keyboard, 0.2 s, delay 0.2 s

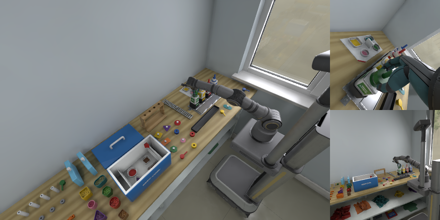R 193 903 999, 0 100 0, 60 0 80, 33, tips 7 16 104, 22 61 106, 5 62 105. Base. Camera 1059, -5 74 67, 100 6 0

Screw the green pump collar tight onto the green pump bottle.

> a2 r31 s13 q3 z13 thumb 1 -8 0 index 0 7 0 middle 0 6 0
